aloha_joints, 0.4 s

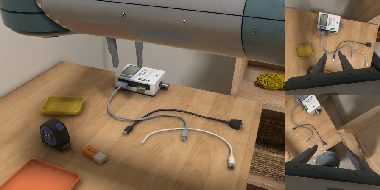R joints 103 17 -98 93 -78 86 -105, 602 -16 246, 0 0 -100, 0 -100 0, 128. L joints 89 45 -89 84 92 -81 7, 708 297 174, 9 -13 -99, -53 -84 6, 50. Torso joints 661. Camera 48 577 490, 78 -38 -50, -44 -90 1
[1.553, 0.780, -1.551, 1.464, 1.599, -1.416, 0.120, 0.39, 1.798, 0.296, -1.704, 1.630, -1.361, 1.494, -1.829, 1.00, 0.661]

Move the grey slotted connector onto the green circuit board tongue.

[1.469, 0.539, -1.524, 0.969, 1.603, -1.303, -0.377, 0.39, 1.795, 0.296, -1.706, 1.631, -1.364, 1.492, -1.828, 1.00, 0.663]
